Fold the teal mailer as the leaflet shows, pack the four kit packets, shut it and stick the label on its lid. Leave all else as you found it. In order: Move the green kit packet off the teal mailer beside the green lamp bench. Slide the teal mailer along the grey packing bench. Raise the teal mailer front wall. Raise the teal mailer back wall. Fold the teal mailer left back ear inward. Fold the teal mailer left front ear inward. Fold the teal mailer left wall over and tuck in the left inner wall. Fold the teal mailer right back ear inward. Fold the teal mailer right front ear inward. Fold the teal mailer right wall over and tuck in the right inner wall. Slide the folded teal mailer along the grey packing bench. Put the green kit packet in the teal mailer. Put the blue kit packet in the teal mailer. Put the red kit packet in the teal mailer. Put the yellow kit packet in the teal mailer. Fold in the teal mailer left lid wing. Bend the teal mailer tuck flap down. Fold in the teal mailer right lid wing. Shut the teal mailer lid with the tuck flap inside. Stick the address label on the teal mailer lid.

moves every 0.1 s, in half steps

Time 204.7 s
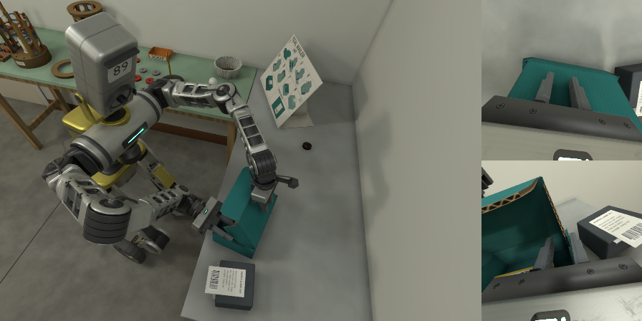C552 R508699331586523454452505413030e435637311 L535695354519598491456500410030e497641426

R438484514505500508500e473474487
R426474492509500522500e435450468
R440472458518500540500e388450439
R455456467520496547500e377468433
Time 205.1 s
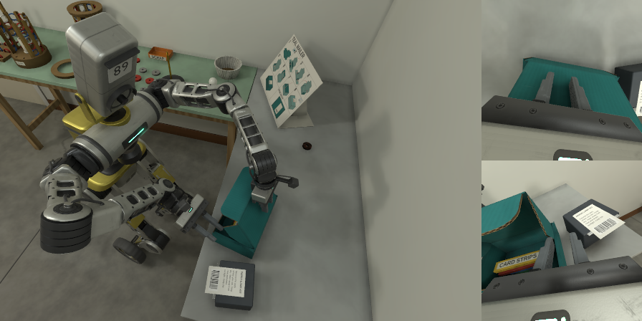C552 R494693327578546457451503413030e421629303 L535695354519598491456500410030e497641426

R468430506514490541500e406468467
R493436549508490528500e472458515
R523468580505496516500e541462550
R542500592e581478567
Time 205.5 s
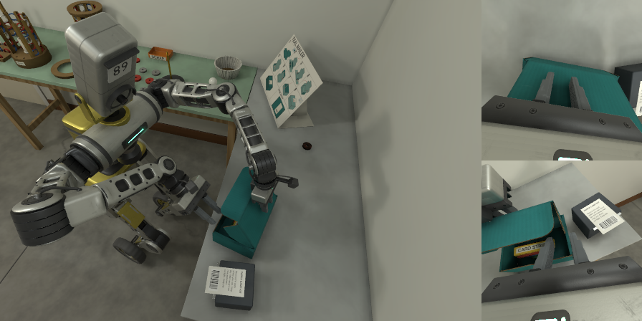C552 R495683339571561465456500410030e413621304 L535695354519598491456500410030e497641426

R550518589e591496573
R540530563500500500500e570510555 L498500501
R523540526e541518524 L497502502
R512542500e524522504 L494504502
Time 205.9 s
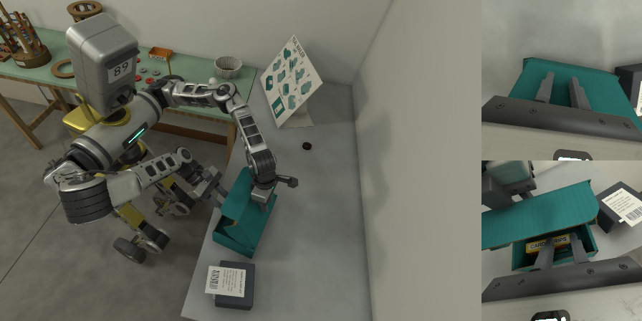C552 R502690350570562465456500410030e428622315 L534695355519598491456500410030e497641426

R512538493e518522498 L494506502
R514532491e515518498 L495508503
R514524491 L495510503
R512518493 L495512503
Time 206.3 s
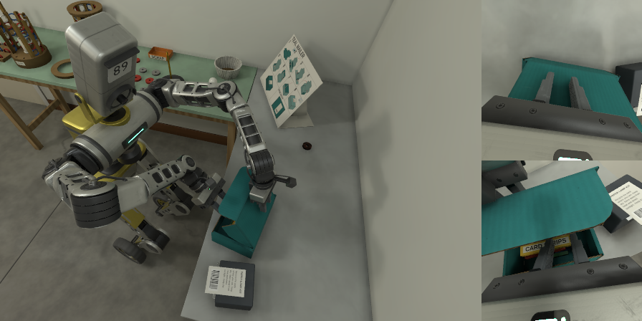C552 R505696348571562465456500410030e432626315 L533696355519598491456500410030e497641428

R510516494 L495512503
R505516497 L495514503
R498516501 L493516504
R495516503 L490518504
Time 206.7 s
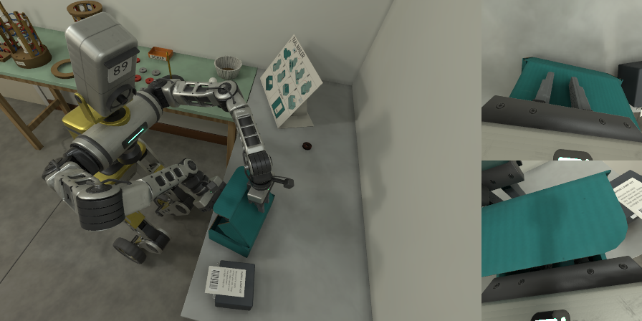C552 R505700348571562465456500410030e434629315 L532699356519598491456500410030e498641429

R493518504 L493516504
R493518504 L495514503
R492516503 L495514503
R478500499 L495512503
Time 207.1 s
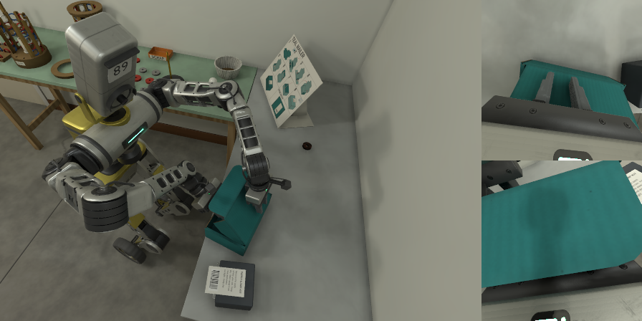C552 R503703348571562465456500410030e435631315 L531702356519598491456500410030e499642430

R457472496e469472489 L497512502
R444452493e453458482 L497510499
R440448491e447460479 L496512500
R455464493 L494518502
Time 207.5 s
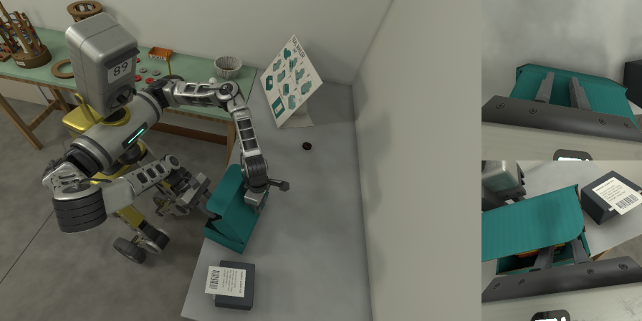C552 R491694347571561465456500410030e426624311 L530704357519598491456500410030e499643430

R482484497 L497520502
R497496499 L500516500
L500516500
L500512500
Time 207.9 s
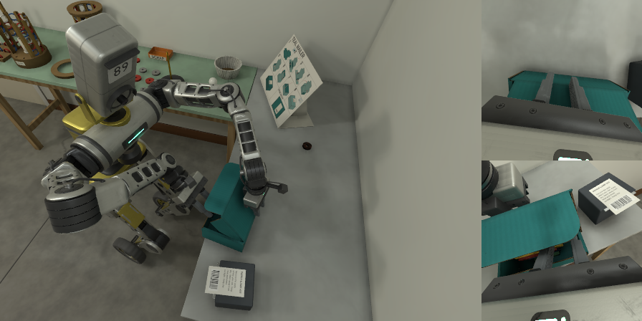C552 R490693347571562465456500410030e424622310 L530708357519598491456500410030e500644431

L500508500
L500508500
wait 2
R468476520507496515500
R441448537512492530500
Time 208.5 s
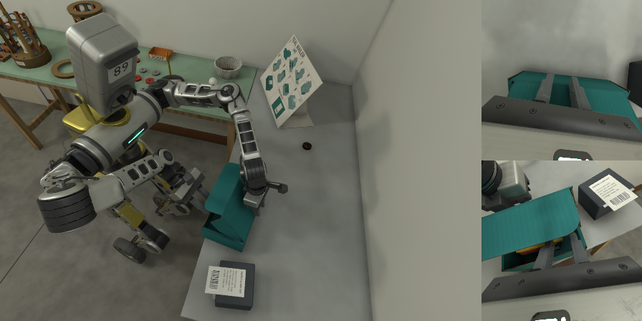C552 R485689350566568468457500409030e422621310 L530708357519598491456500410030e500644431

R459426533514492536500
R500420519515492535500
R545434504515492531500
R575460491512492526500
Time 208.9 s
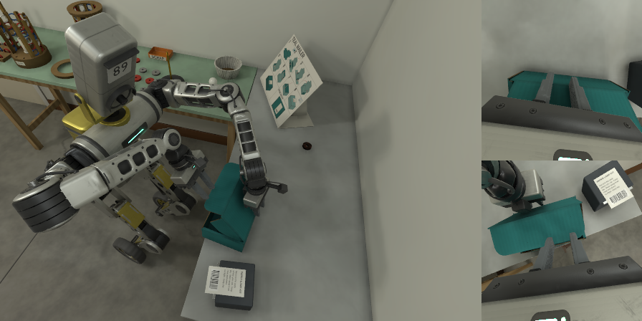C552 R489674353549585480463499407030e415617309 L530708357519598491456500410030e500645431

R564500488508494516500e534516509
R533530493504498507500
R502540499501500502500
R481538507 L498504501
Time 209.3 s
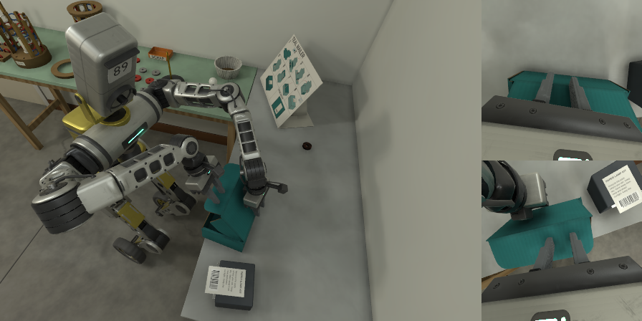C552 R494680352544588483465500406030e421620310 L530708357519598490456500410030e500644431

R473538510 L495478503
R475538509 L488450507500498500500
R477538508 L474438514500494500500
R480536506 L456446523500490500500e491452527
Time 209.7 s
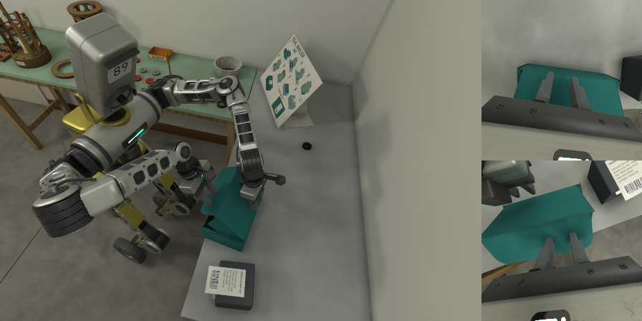C552 R488688354545588483465500406030e421621308 L525698359519598491459500409030e499639433

R488522503 L446452527500488500500
R496508500 L449458528500488500500
L469474518
L492492505501498502500
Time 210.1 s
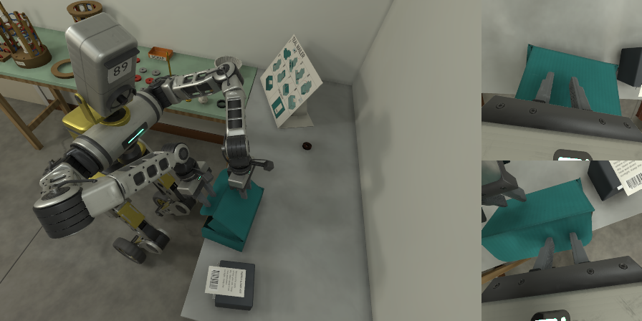C552 R487689355545588483465500406030e421622308 L517690364520598492465500406030e497631440

hold
hold
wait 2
R502502499
hold
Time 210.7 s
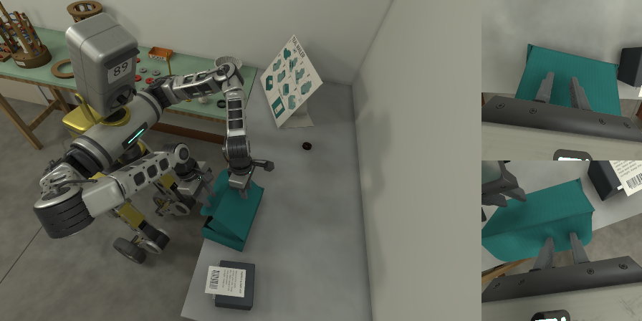C552 R487690354545588483465500406030e421622308 L517691364520598493465500406030e497631439

R503502501
hold
hold
R500502500
L497506502
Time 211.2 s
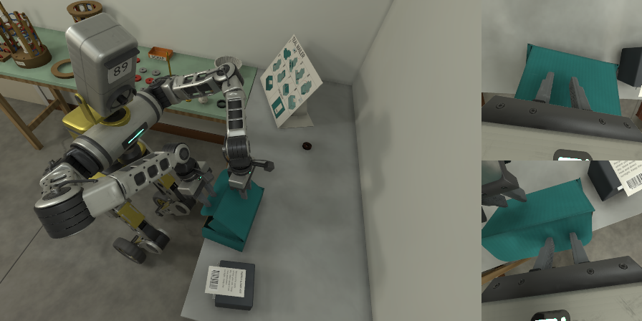C552 R488690354545588483465500406030e421622308 L517691364520598493465500406030e497631439

L487516506500498500500
R504506500498498497500 L487520506
R511514498495498489500 L499512503
R515520498494500483500 L509506499
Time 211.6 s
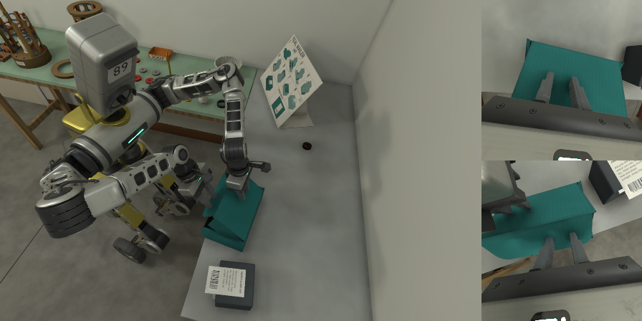C552 R489691354550585482465500406030e421622308 L515694365520598493466500406030e498632440

R517520497493500481500 L511506498
R517520497492498479500 L509506499
R517520497492500479500e515502509 L509506499
R518518495493500481500e516504511 L511506498
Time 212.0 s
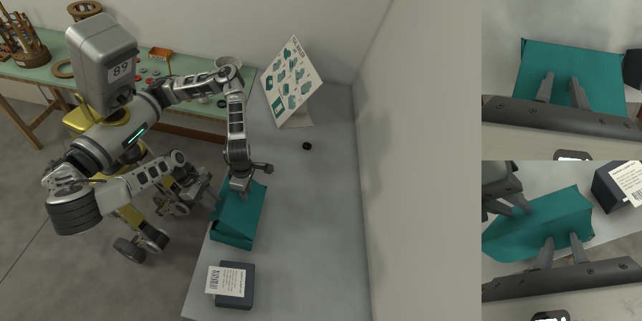C552 R493695353562575477465500406030e424623310 L518695364520598493466500406030e498633439

R518516495493500481500e517508508 L511506498
R518516495492500479500 L509506499
R520514494492500479500 L509504499
R517512497495500484500 L506504498
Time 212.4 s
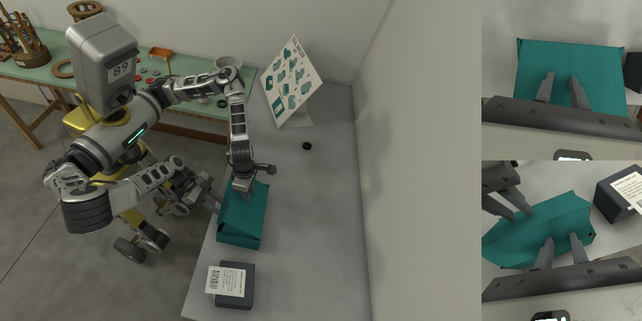C552 R496698352573563473466500406030e429626312 L520696364520598493466500406030e498634439

hold
hold
hold
R502500499500500500540 L500502500500500500540
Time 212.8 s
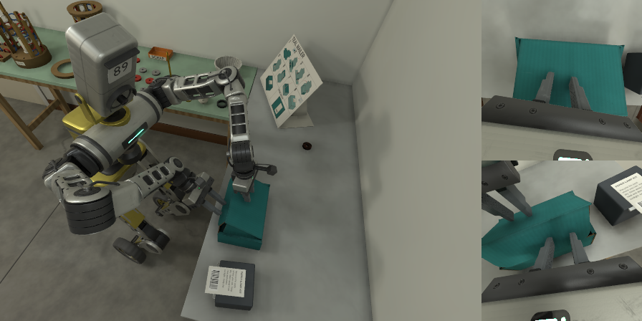C552 R497699352574562473466500406030e430627312 L520696364520598493466500406032e498634439

R502500499500500500540 L500502500500500500540
R503500501500500500540 L499502498500500500532
R503500501500500500514
hold
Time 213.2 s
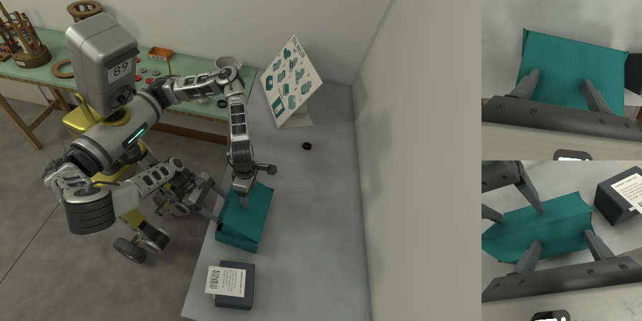C552 R497699352574561473466500406080e430627312 L520696364520598493466500406079e498634439

hold
R504500502499500498500 L499502498
R507502507500498496500 L500502496501498502500
R512504511498496494500 L500502496501496502500
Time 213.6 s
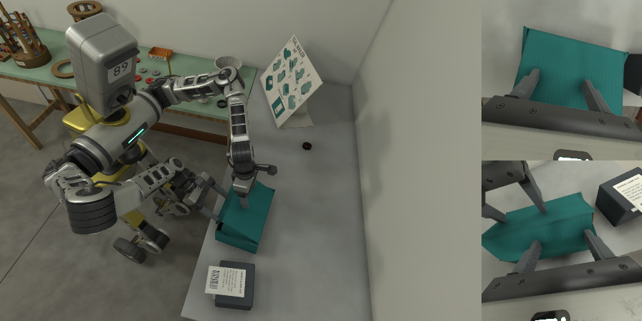C552 R498699353576560474467500406080e430628312 L520696363520598493468500405079e498634438

R512506511498494494500 L501502494500496500500
R512504511498496494500 L502502496500496500500
R512504511498496494500 L502502496500496500500
R513504513498494494500e512502511 L502502496500496500500
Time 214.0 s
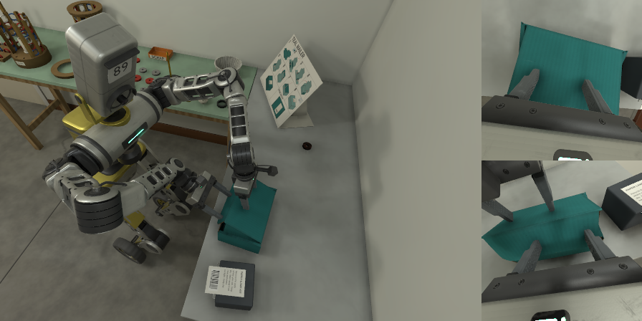C552 R500700356579555475470500405080e433629313 L520696363520598494470500404079e498634437

R510504512497494495500 L501502494500496500500
R508502509497496495500 L501500497500496500500
hold
R503502501
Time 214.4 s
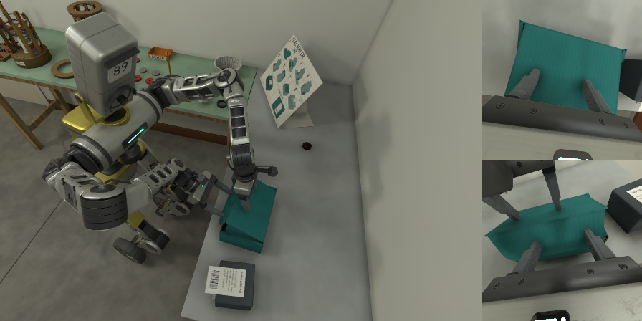C552 R501700357582553476472500404080e435630315 L520696362520598494472500404080e498634436

hold
hold
R499496503 L513494499
R498492504 L530490495
R495490503 L549508488
